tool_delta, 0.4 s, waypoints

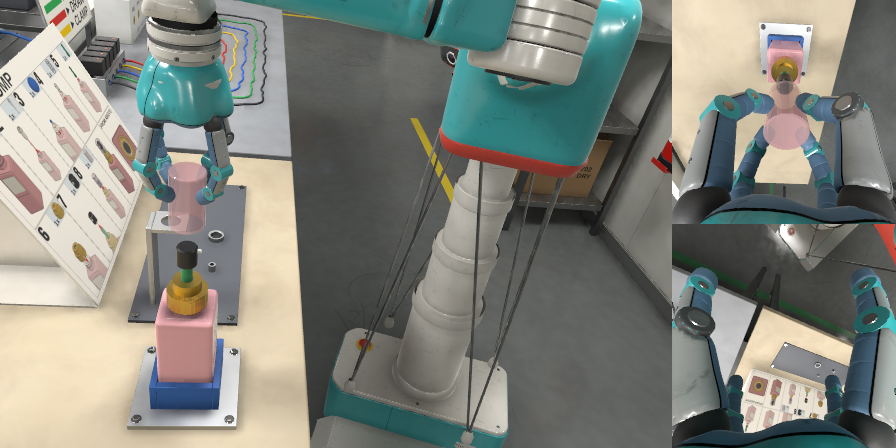R 124 232 1108, 0 100 0, -24 0 -97, 126, tips 0 -73 123, 72 0 123, 0 72 123, -72 0 123. L -107 293 479, -1 100 1, 60 0 80, 30, tips 0 23 123, 20 0 122, 0 -21 122, -24 0 122. Base. Camera 591, 8 56 83, 99 -14 0

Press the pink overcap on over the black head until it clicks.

R499500500 L498499507500500500485t500485493i481501491m498521490r522501489 B500500500
